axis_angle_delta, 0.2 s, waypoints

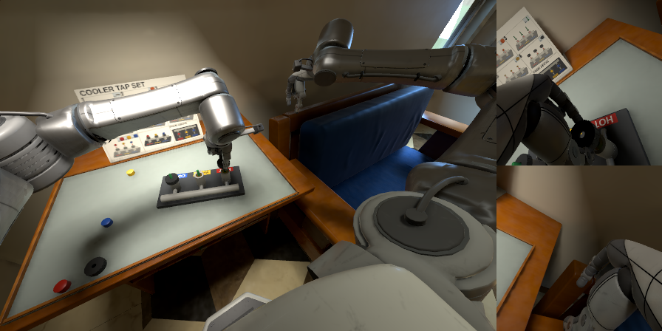R 569 -483 228, 0 0 -100, 97 -26 0, 29, tips 14 20 134, 17 82 135, 7 47 80, -11 43 71. L 520 -168 129, 0 0 -100, -100 6 0, 22, tips 14 -24 134, 17 -76 135, 7 -48 68, -11 -47 60. Base. Camera 126 -43 505, 62 -35 -70, -49 -87 0

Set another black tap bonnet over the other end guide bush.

right position: 0.0 0.0 0.0; thumb: 0.0 -0.1 0.0; index: 0.0 0.0 0.0; middle: 0.0 0.0 0.0; ring: 0.0 0.0 -0.1
left position: 0.0 -0.1 -0.3; gripper: 0.7; thumb: 0.1 -1.7 -0.3; index: 0.2 1.7 -0.4; middle: 0.0 0.0 0.0; ring: 0.0 0.0 0.0
base: 0.0 0.0 0.0
